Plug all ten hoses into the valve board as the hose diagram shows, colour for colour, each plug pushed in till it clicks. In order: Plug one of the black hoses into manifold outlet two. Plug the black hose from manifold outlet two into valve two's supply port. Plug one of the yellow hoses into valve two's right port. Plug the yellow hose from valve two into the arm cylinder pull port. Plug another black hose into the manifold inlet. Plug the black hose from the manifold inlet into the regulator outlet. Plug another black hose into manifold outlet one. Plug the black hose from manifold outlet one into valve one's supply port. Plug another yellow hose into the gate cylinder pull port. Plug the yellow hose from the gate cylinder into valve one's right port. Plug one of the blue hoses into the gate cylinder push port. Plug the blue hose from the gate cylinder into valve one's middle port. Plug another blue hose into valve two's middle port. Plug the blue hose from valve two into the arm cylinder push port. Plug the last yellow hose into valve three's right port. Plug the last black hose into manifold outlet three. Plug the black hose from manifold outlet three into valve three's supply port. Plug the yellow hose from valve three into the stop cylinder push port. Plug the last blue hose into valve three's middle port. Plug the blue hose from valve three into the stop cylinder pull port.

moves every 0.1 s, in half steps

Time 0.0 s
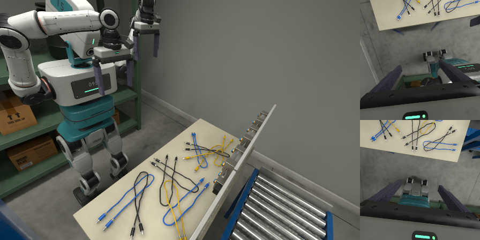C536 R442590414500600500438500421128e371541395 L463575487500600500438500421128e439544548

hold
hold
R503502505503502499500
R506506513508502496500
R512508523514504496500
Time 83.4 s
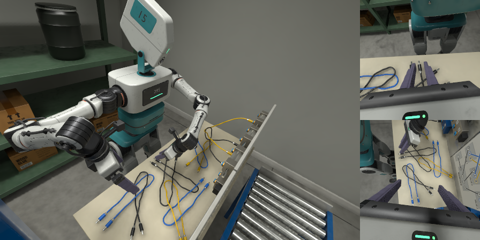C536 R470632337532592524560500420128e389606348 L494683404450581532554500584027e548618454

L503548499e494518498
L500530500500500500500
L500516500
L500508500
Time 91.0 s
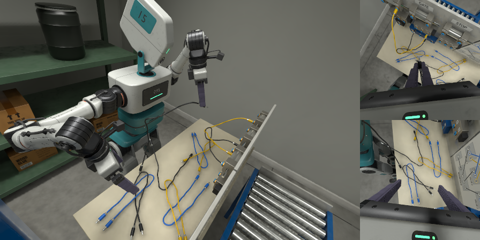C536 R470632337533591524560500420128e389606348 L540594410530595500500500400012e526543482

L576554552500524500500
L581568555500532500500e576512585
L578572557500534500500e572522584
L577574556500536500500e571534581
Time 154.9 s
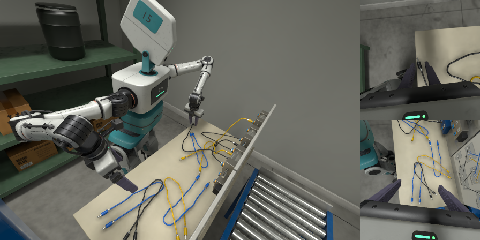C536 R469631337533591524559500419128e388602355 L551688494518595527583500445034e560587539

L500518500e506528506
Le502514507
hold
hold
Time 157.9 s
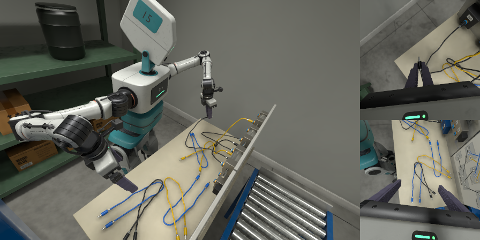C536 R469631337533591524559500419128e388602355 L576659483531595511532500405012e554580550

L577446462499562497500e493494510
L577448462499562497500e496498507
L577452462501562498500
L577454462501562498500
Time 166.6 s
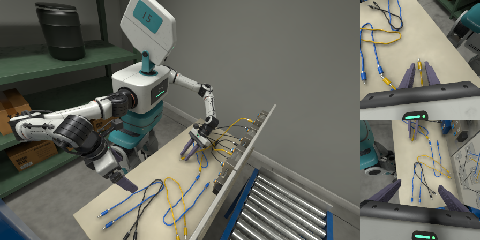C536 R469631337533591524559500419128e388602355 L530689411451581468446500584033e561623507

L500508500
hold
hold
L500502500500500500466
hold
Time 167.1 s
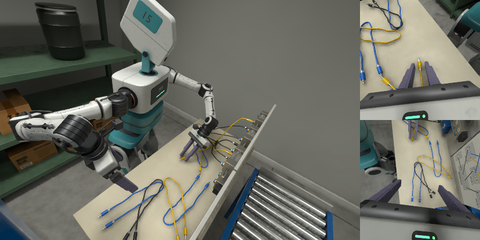C536 R469631337533591524559500419128e388602355 L530690411452582468446500584033e561622507

L500500500
hold
hold
hold
L500494500
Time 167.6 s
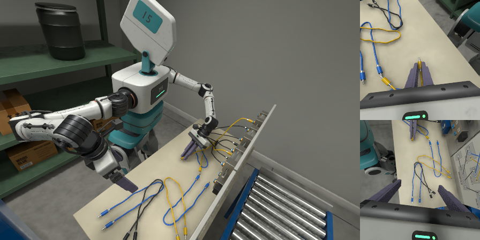C536 R469631337533591524559500419128e388602355 L530690411452582468446500584012e561622507

L500486500
L500468500
L500448500
L500444500
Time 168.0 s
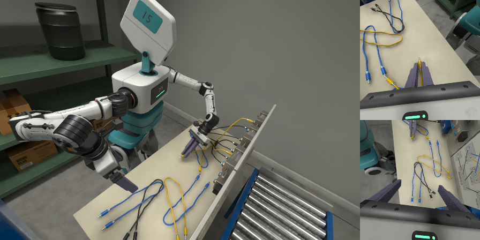C536 R469631337533591524559500419128e388602355 L530683411452582468445501584012e562619508

L500462500
L500480500
L500492500
hold
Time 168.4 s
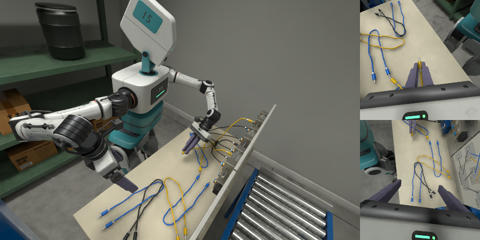C536 R469631337533591524559500419128e388602355 L530677411452582468446500584012e562616508

hold
hold
L500492500500498500500
L501478498502494501500e502480501
L500452494502486501500e504466508
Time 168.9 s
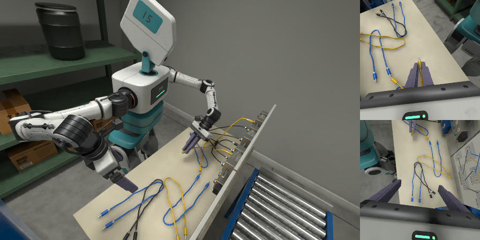C536 R469631337533591524559500419128e388602355 L530675411452582468444500583012e563614508

L499428491500480500500e505456516
L499410491500476500500e503442516
L499398489499474502500e501436517
L497394489500474500500
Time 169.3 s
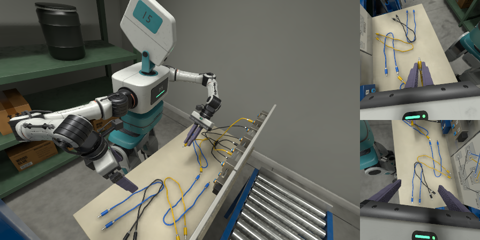C536 R469631337533591524559500419128e388602355 L530656409459582460430500571012e563602511

L497394489500472500500
L500394487500472500500
L500394487499472502500e484430503
L498394487499472502500e479426500
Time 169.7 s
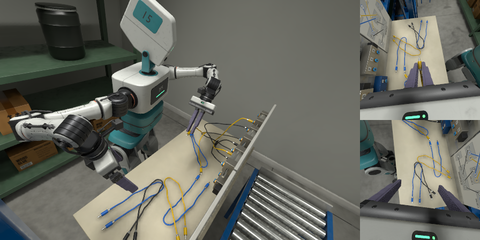C536 R469631337533591524559500419128e388602355 L530632406469582452416500554012e561588513

L499394485500472500500e476430497
L497396482500472500500e472432489
L496398480500472500500e467434485
L498396480500472500500e461434483
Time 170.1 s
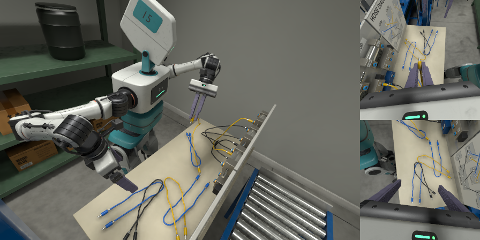C536 R469631337533591524559500419128e388602355 L529609403480582446406500535012e555572511

L498396480500472500500e455434482
L498396480500472500500e450436478
L498396480500472500500
L498396480500470500500
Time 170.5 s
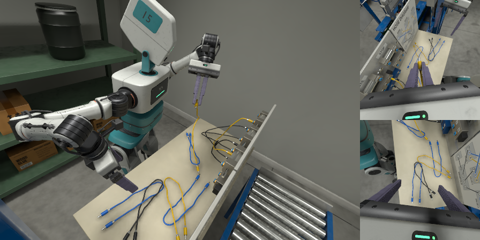C536 R469631337533591524559500419128e388602355 L529586398491582443401499514012e544558506

L498398480500472500500
L497406482499474497500e431454465
L499420485499478497500e435462467
L499444491498484499500
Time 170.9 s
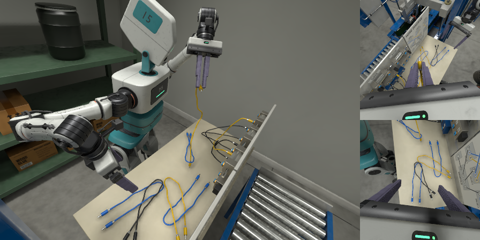C536 R469631337533591524559500419128e388602355 L528565395503582443400500494012e530549498

R500500500 L500470494500492500500
L503488499500496500500
hold
L500500500
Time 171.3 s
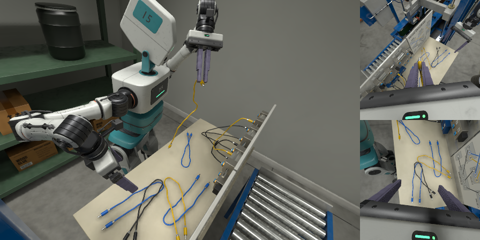C536 R469631337533591524559500419128e388602355 L528561394506582443401499490012e526547495

hold
hold
hold
hold
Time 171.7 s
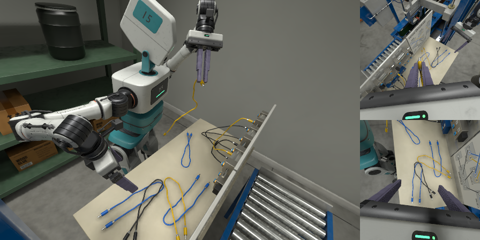C536 R469631337533591524559500419128e388602355 L528561394506582443401500490012e526547495

hold
hold
hold
hold
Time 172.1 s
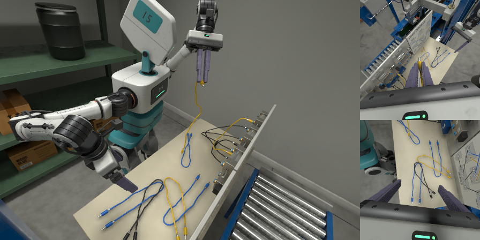C536 R469631337533591524559500419128e388602355 L528561394505582443401500490012e526547495

hold
hold
hold
hold
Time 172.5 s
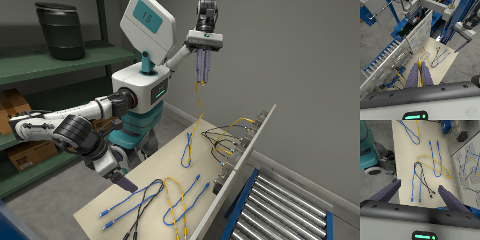C536 R469631337533591524559500419128e388602355 L528561394505582443401500490012e526547495

hold
hold
hold
hold
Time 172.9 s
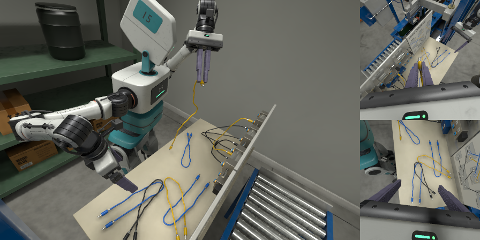C536 R469631337533591524559500419128e388602355 L528561394505582443401500490012e526547495

hold
hold
hold
hold
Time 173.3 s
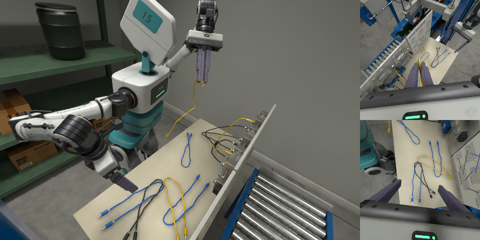C536 R469631337533591524559500419128e388602355 L528561394505582443401500490012e526547495

hold
hold
hold
hold
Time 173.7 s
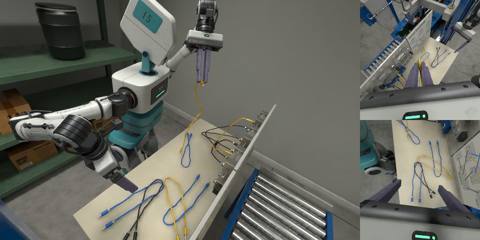C536 R469631337533591524559500419128e388602355 L528561394505582443401500490012e526547495

hold
hold
hold
hold
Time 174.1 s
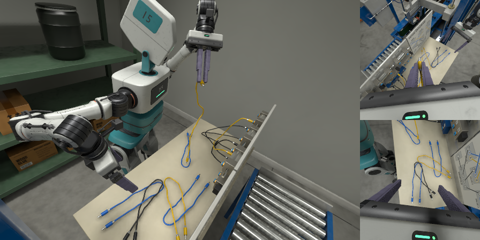C536 R469631337533591524559500419128e388602355 L528561394505582443401500490012e526547495

hold
hold
hold
hold
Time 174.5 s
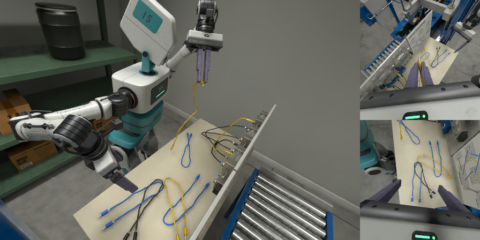C536 R469631337533591524559500419128e388602355 L528561394505582443401500490012e526547495

hold
L506508502501496498500
L515518505501492498500
L535538509500482500500
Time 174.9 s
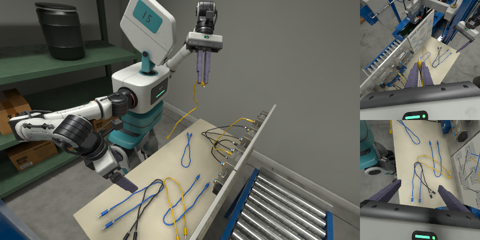C536 R469631337533591524559500419128e388602355 L530563394508582443401501487012e527547497

L554560515500474500500
L565576519500468500500e530506543
L567584521500464500500e523504539
L567588521502464501500e522508530
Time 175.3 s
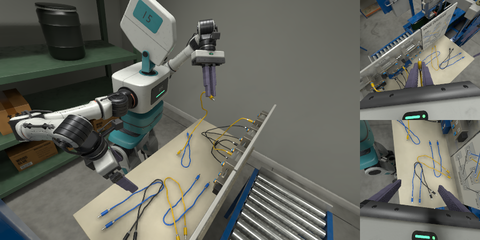C536 R469631338533591524559500419128e388602355 L543579398521582446407500464012e534549505

L567590521502464501500e519510521
L565590519500466500500e516510516
L563590520500466500500e512510508
L561592519500466500500e511510499
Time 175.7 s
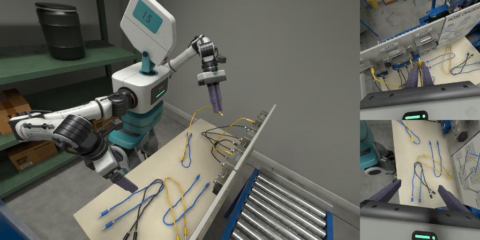C536 R469631337533591524559500419128e388602355 L558599403534582454420500440012e538551509

L562592518500468500500e511512493
L561588511500472500500e512516483
L563580501500476500500e513522473
L562562484500484500500
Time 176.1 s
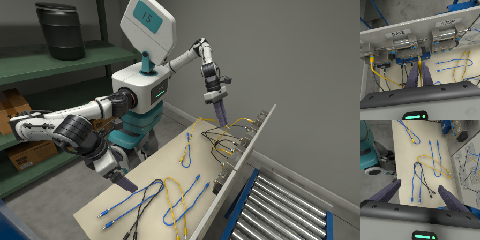C536 R469631338533591524559500419128e388602355 L571619405543582462435500424012e540555505

L560542471500492500500
L545524472501496498500
L524510483
L509502492
